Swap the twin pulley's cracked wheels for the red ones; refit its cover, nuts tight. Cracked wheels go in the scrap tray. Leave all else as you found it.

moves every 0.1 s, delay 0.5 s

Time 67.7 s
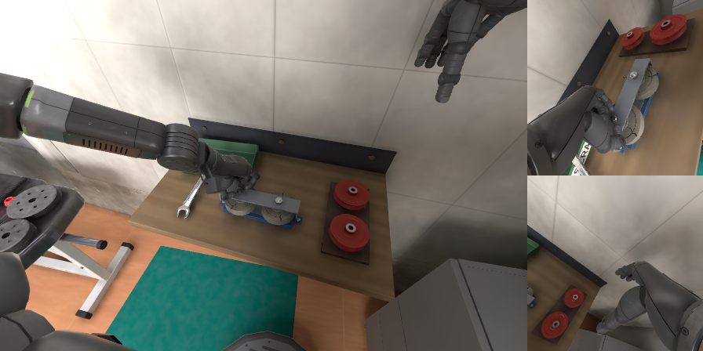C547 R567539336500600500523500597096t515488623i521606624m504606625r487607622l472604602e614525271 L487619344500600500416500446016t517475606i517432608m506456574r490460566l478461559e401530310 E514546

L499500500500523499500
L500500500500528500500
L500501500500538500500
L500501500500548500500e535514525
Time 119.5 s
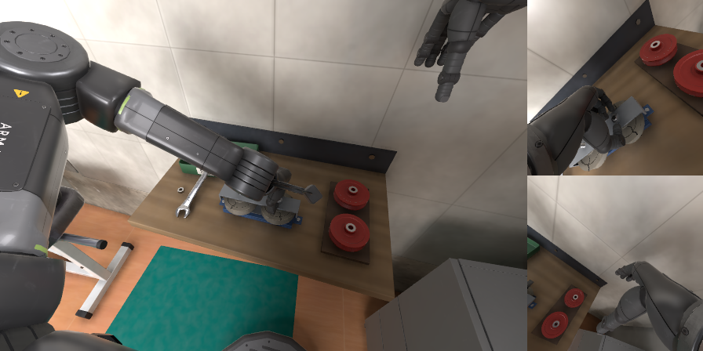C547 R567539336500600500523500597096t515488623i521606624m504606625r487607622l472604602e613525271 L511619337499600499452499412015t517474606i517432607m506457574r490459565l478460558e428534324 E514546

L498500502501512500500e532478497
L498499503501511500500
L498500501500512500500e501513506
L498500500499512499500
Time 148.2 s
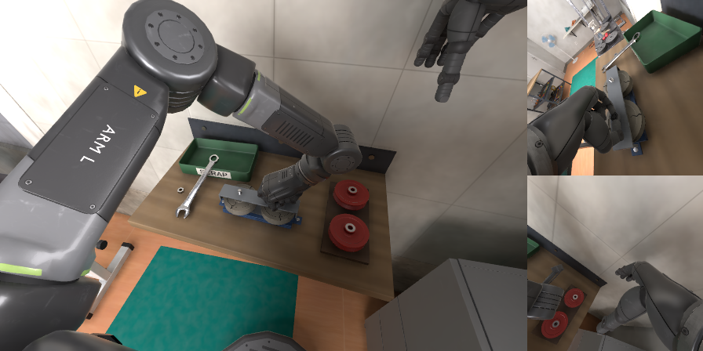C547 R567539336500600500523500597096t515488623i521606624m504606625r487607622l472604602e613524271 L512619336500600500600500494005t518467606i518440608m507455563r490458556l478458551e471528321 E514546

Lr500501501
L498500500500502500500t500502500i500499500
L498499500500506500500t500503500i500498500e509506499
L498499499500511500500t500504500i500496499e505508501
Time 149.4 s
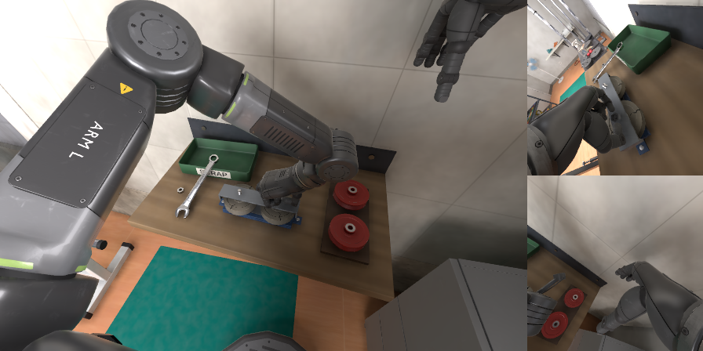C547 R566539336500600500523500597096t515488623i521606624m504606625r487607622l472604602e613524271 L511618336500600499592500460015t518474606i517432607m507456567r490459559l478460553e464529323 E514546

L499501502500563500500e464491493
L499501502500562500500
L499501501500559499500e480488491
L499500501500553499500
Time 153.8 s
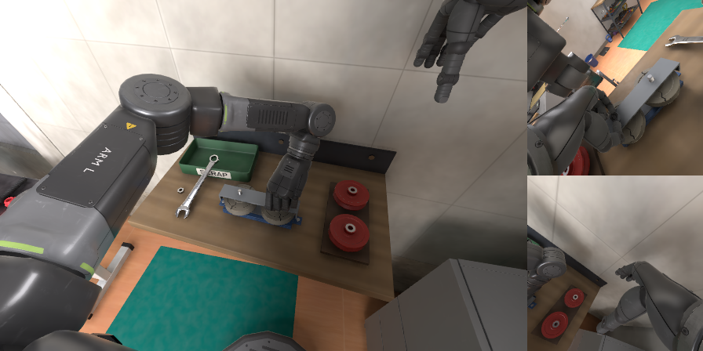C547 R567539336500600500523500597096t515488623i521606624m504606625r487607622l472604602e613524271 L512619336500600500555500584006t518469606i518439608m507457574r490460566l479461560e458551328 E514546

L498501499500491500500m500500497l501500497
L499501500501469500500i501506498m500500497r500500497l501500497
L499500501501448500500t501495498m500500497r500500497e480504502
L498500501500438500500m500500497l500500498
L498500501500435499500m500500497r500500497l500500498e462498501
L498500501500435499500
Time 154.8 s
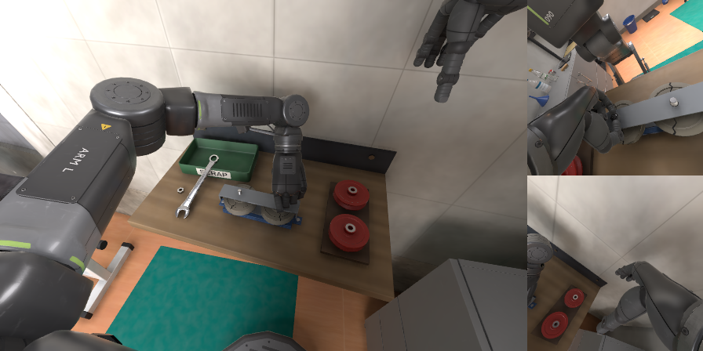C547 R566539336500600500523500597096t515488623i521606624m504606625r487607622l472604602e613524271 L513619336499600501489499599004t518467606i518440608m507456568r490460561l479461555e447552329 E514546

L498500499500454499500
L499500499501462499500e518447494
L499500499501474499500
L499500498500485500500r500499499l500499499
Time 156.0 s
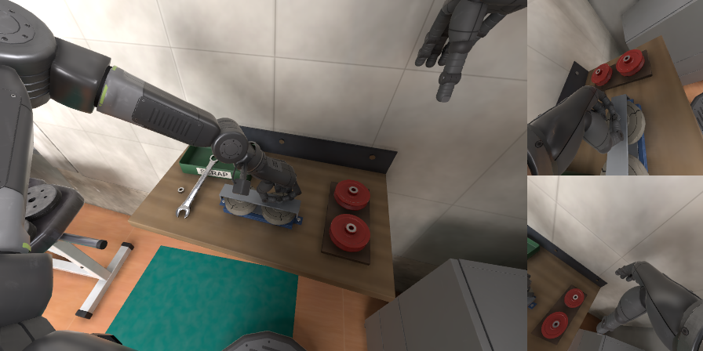C547 R567539336500600500523500597096t515488623i521606624m504606625r487607622l472604602e614524270 L512619337500600500401500485005t517467606i518440608m507455563r490457556l478458551e424526320 E514546

L499500499501492500500
L499500500501492500500
L499500501501492500500
L499500500501493501500
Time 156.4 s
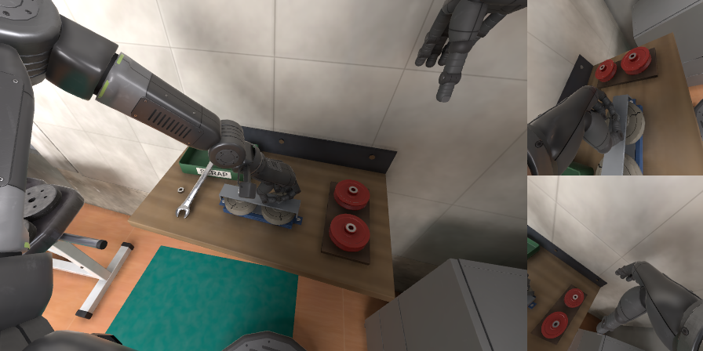C547 R567539336500600500523500597096t515488623i521606624m504606625r487607622l472604602e614524271 L512619337500600500404500474005t517467606i518440608m507455563r490457556l478458551e430518318 E514546

L499500500501492501500
L499501499501481501500
L498500500501465500500e506526511
L498500500501451500500
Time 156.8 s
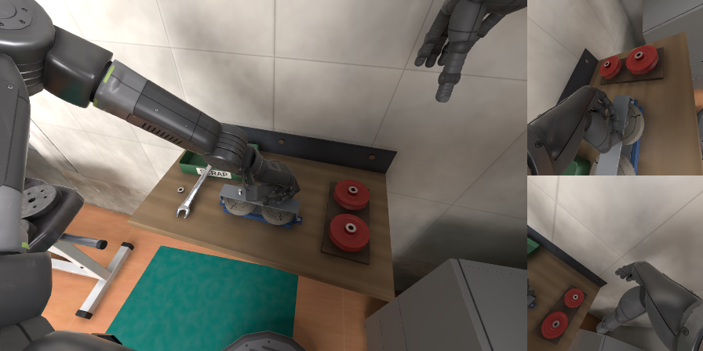C547 R567539336500600500523500597096t515488623i521606624m504606625r487607622l472604602e614524271 L512619337500600499407500463005t517467606i518440608m507455563r490457556l478458551e426521319 E514546

L498500500501442500500e543515516
L498500499501438501500e563507515
L498500499502436501500
L498500499502436501500e575509509
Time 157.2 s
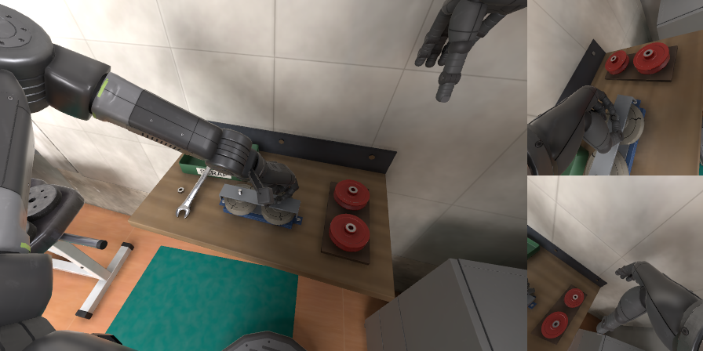C547 R567539336500600500523500597096t515488623i521606624m504606625r487607622l472604602e614524271 L512619337499600499416499446005t517467606i518440607m507455563r490457556l478458551e422528320 E514546

L498500499501435501500
L499500498500435502500e568512501
L499500498500435502500e561512498
L499500498500442502500
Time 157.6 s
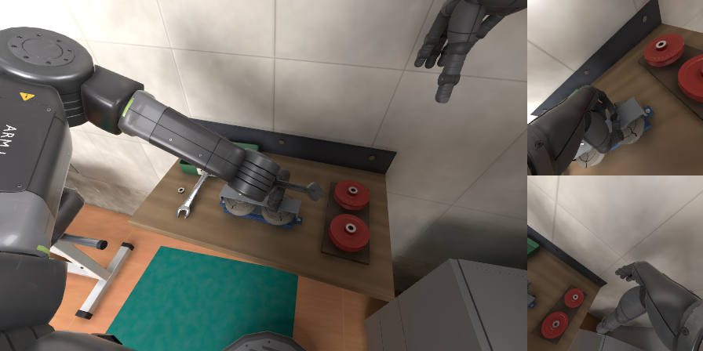C547 R567539336500600500523500597096t515488623i521606624m504606625r487607622l472604602e614524271 L512619337500600498478498402005t517467606i518440607m507455563r490457556l478458551e429535325 E514546

L499500498500457501500
L499500498500472501500
L499500499500480501500e524504496
L499500499500481501500e529492494
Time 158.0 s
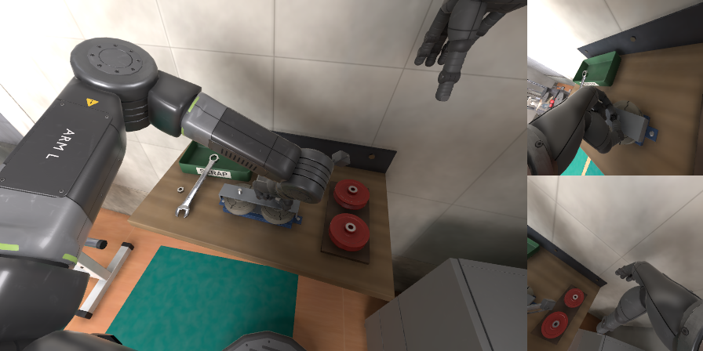C547 R567538336500600500523500597096t515488623i521606624m504606625r487607622l472604602e613524271 L511618336501600499562499421005t518467606i518440607m507455563r490457556l478458551e449539328 E514546

L499502498500482500500e538469486
L499501498500483500500e548450476
L499499500501485500500e547458475
L499499500501490500500
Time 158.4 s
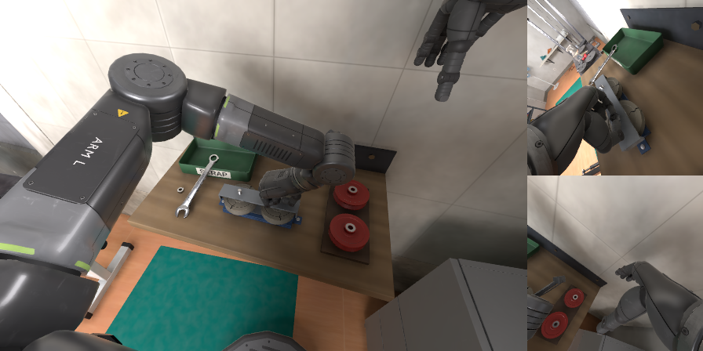C547 R566539336500600500523500597096t515488623i521606624m504606625r487607622l472604602e613524271 L511618336500600499594499465005t518467606i518440608m507455563r490457556l478458551e458544327 E514546

hold
hold
hold
hold
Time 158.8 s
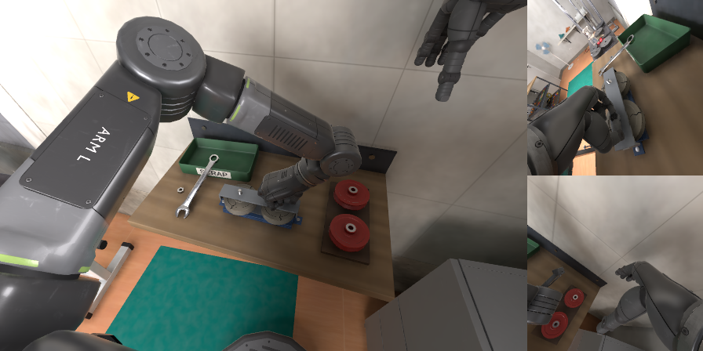C547 R567539336500600500523500597096t515488623i521606624m504606625r487607622l472604602e613524271 L512619335500600499599500489005t518467606i518440607m507455563r490457556l478458551e467533323 E514546

hold
hold
L498501499
hold
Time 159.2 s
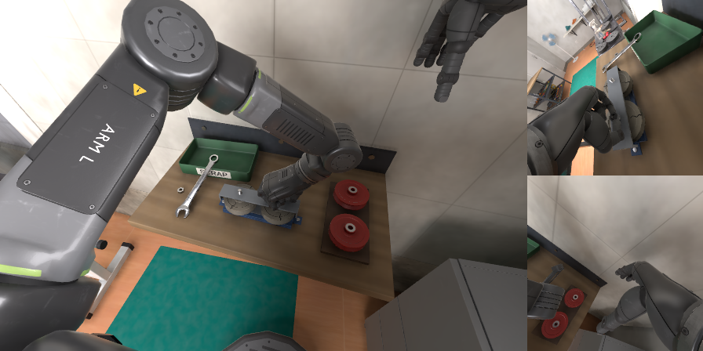C547 R566539336500600500523500597096t515488623i521606624m504606625r487607622l472604602e613524271 L512619336500600500600500495004t518467606i518440608m507455563r490457556l478458551e471528321 E514546

L498501499
hold
hold
L498492499
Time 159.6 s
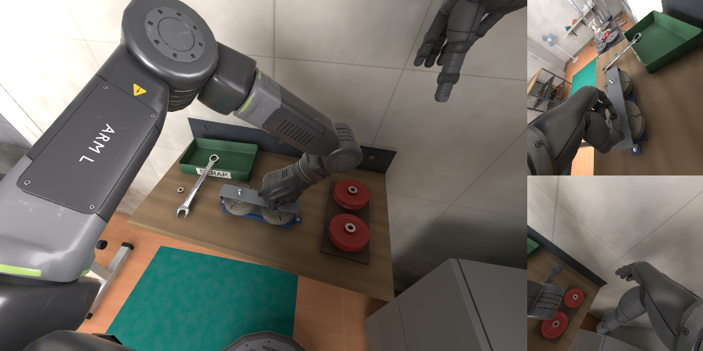C547 R567539336500600500523500597096t515488623i521606624m504606625r487607622l472604602e613524271 L512619336500600500600500495004t518467606i518440608m507455563r490457556l478458551e471528321 E514546

L498484499500502500500
L499480500500510500500e503497498
L501482502500520500500e502499499
L504489505500533500500
L506496506500543500500e503500499
L508500506500549500500e496505503
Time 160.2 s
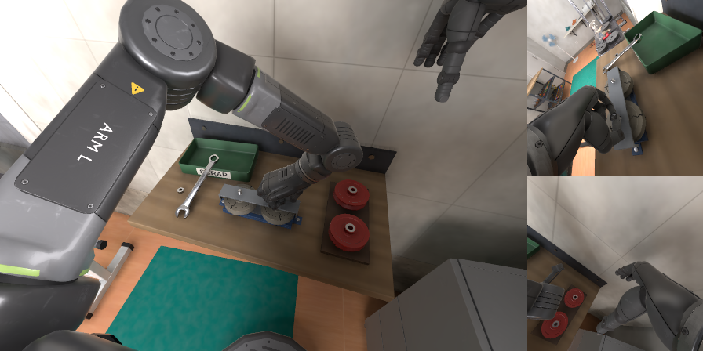C547 R567539336500600500523500597096t515488623i521606624m504606625r487607622l472604602e613524271 L512617335500600500600500494004t518467606i518440608m507455563r490457556l478458551e471527320 E514546

L508501506500550500500t499496499i501507496r500499500e489511507
L508500506500550499500e483516509
L508501506500550499500
L508501507501550499500
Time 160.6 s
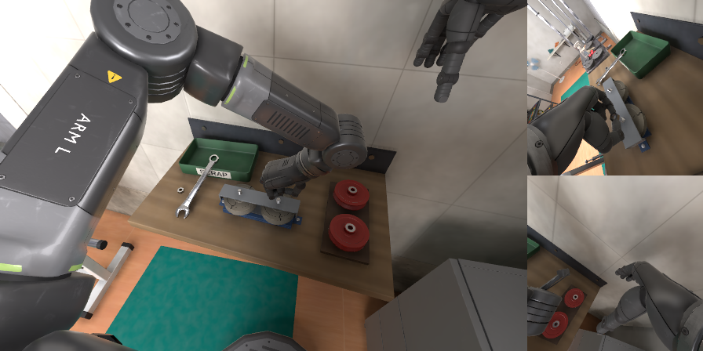C547 R566539336500600500523500597096t515488623i521606624m504606625r487607622l472604602e613524271 L513611337500600499593500462004t518467606i518440608m507455563r490457556l478458551e466524321 E514546

L508500506501550500500
L508500506501550500500e481499500
L508500506500551499500e480499499
L507501507500551499500e480501499
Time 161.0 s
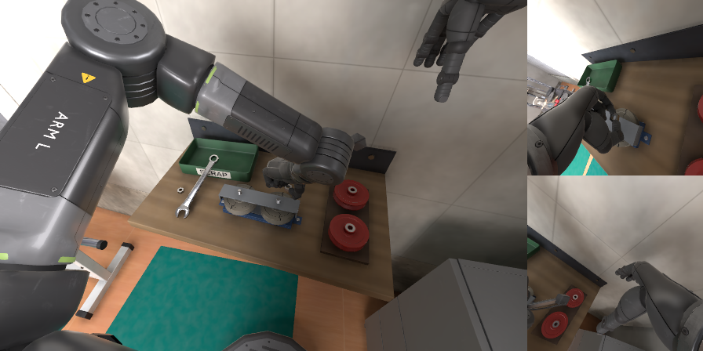C547 R566539336500600500523500597096t515488623i521606624m504606625r487607622l472604602e613524271 L517611339500600499548499412005t517467606i518440607m507455563r490457556l478458551e456527324 E514546

L507501507500550499500e485502499
L506501506500545500500e496499499
L506501505499540500500e505495499
L505500505499535499500e510495500
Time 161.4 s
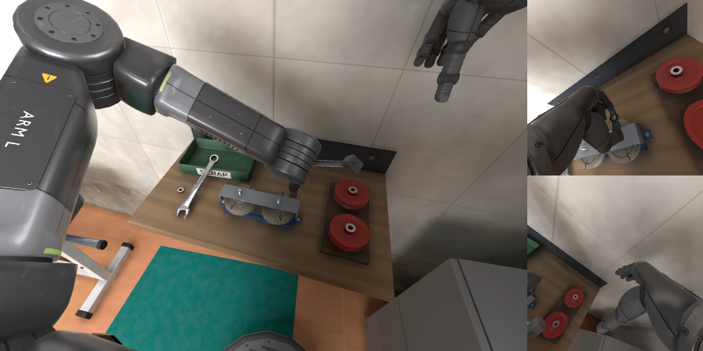C547 R567539336500600500523500597096t515488623i521606624m504606625r487607622l472604602e613524271 L521611342499600500482500402005t517468607i518440607m507455563r490457556l478458551e443528325 E514546

L505500505500532499500e512503503
L504500505501530499500e508521508
L504501504501530499500e503538511
Re512506489 L504501504500532500500t501495498i501506498e506553512
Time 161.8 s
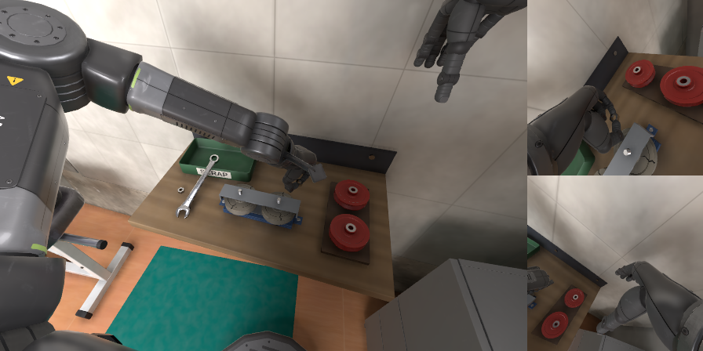C547 R567539336500600500523500597096t515488623i521606624m504606625r487607622l472604602e614524271 L525611344498600500426499433005t517468607i518440607m507455563r490457556l478458551e432529323 E514546

L505501505500536500500e515558511
L505506504500537500500e526554509
L504517502500530499500e530541506
L503529501500520499500
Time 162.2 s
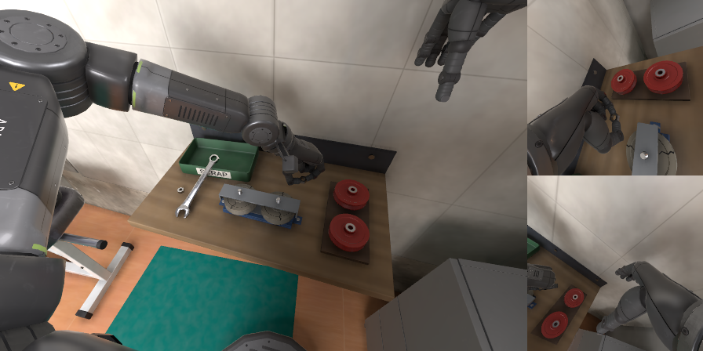C547 R567539336500600500523500597096t515488623i521606624m504606625r487607622l472604602e613524271 L527611346499600500405499470005t517468607i518440607m507455563r490457556l478458551e430531324 E514546

L500540501500510500500
L499545500
L498542500501500500500
L499535499e517514500
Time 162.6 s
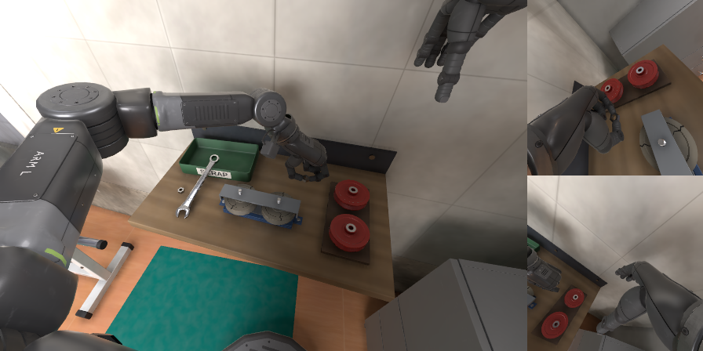C547 R567539336500600500523500597096t515488623i521606624m504606625r487607622l472604602e614524271 L530612348499600500401499515005t517468607i518440608m507455563r490457556l478458551e430553327 E514546

L498525499
L499515499
L498507500
L499503500
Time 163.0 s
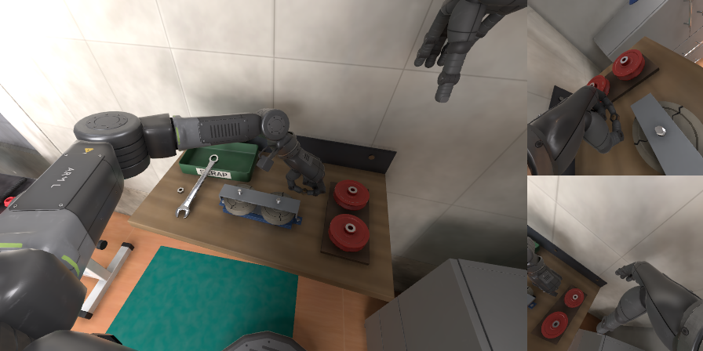C547 R567539336500600500523500597096t515488623i521606624m504606625r487607622l472604602e613524271 L530627348499600500404499528005t517468607i518440608m507455563r490457556l478458551e435565327 E514546

L498503500
hold
Lt501496498i501505498
Lt500498499i500502499
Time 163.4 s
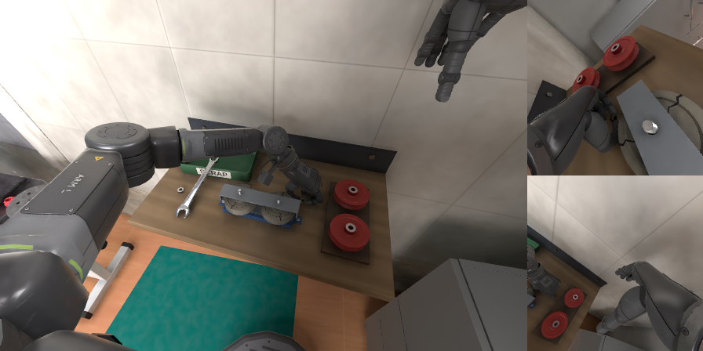C547 R567538336500600500523500597096t515488623i521606624m504606625r487607622l472604602e613524271 L530636348500600500404499528005t518468607i518441607m507455563r490457556l478458551e436570326 E514546

Lt500501500i500500501
Li500499500
Lt500502500i500498500
Lt500503500i500497500
Lt499505501i499496500
